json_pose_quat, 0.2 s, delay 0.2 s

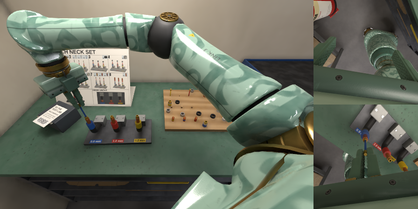R 561 -51 218, -1 -2 -100, 25 -97 1, 7. L 383 290 298, 0 0 -100, 0 -100 0, 110. Base. Head -40 44. Camera 155 -53 514, 55 -46 -69, -64 -77 0
{"right": {"position": [0.561, -0.051, 0.218], "rotation": [0.008, 0.992, 0.127, -0.004], "gripper": 0.007}, "left": {"position": [0.383, 0.290, 0.298], "rotation": [0.001, 1.000, 0.001, 0.000], "gripper": 0.110}, "base": [0.000, 0.000, 0.000], "head": [-0.698, 0.766]}

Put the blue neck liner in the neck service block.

{"right": {"position": [0.561, -0.051, 0.208], "gripper": 0.000}}
